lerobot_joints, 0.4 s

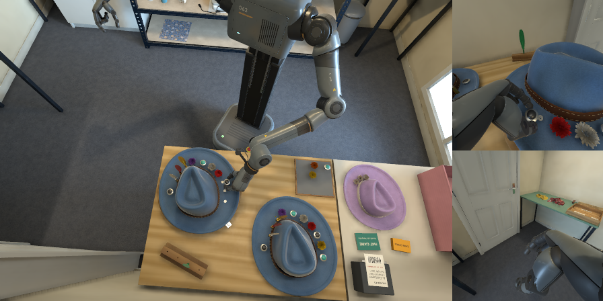R joints -49 55 58 102 93 -65 19, 294 -669 1131, 25 44 -86, 77 -63 -10, 31, tips 17 14 123, 26 79 125, 6 44 75, -13 40 67. L joints 25 44 -51 89 26 -38 83, 629 160 899, 7 -50 -86, -95 -29 9, 14, tips 16 -25 124, 25 -67 126, 6 -44 68, -13 -41 61. Torso joints 799. Base. Camera 912 257 1963, -36 -16 -92, -48 88 4
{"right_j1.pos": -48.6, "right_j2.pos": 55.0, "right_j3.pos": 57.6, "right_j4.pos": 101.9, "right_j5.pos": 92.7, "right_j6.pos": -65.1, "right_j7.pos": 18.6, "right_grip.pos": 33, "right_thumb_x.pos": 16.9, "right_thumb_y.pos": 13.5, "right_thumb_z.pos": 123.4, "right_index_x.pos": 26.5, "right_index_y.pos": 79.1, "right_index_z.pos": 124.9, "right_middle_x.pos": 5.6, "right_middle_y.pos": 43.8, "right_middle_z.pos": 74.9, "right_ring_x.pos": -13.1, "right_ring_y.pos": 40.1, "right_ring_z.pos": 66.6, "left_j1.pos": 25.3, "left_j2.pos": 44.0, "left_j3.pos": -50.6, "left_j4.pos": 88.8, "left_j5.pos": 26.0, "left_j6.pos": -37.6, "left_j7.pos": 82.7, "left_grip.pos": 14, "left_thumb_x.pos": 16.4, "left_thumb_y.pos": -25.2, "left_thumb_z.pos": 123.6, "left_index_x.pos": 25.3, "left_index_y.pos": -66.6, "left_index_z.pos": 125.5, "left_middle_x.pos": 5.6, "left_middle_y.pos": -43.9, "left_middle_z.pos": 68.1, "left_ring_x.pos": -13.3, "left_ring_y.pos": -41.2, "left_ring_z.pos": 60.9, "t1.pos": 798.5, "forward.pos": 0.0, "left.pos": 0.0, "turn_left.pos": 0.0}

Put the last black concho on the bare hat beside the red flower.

{"right_j1.pos": -48.6, "right_j2.pos": 54.9, "right_j3.pos": 57.7, "right_j4.pos": 102.1, "right_j5.pos": 92.7, "right_j6.pos": -65.1, "right_j7.pos": 18.6, "right_grip.pos": 33, "right_thumb_x.pos": 17.0, "right_thumb_y.pos": 13.3, "right_thumb_z.pos": 123.4, "right_index_x.pos": 26.1, "right_index_y.pos": 78.6, "right_index_z.pos": 124.8, "right_middle_x.pos": 5.6, "right_middle_y.pos": 43.8, "right_middle_z.pos": 75.0, "right_ring_x.pos": -13.3, "right_ring_y.pos": 40.1, "right_ring_z.pos": 66.7, "left_j1.pos": 25.9, "left_j2.pos": 40.2, "left_j3.pos": -51.2, "left_j4.pos": 85.9, "left_j5.pos": 23.3, "left_j6.pos": -37.7, "left_j7.pos": 83.6, "left_grip.pos": 0, "left_thumb_x.pos": 17.7, "left_thumb_y.pos": -30.2, "left_thumb_z.pos": 122.6, "left_index_x.pos": 24.3, "left_index_y.pos": -60.7, "left_index_z.pos": 124.2, "left_middle_x.pos": 5.6, "left_middle_y.pos": -43.9, "left_middle_z.pos": 68.6, "left_ring_x.pos": -13.2, "left_ring_y.pos": -40.8, "left_ring_z.pos": 61.1, "t1.pos": 798.5, "forward.pos": 0.0, "left.pos": 0.0, "turn_left.pos": 0.0}
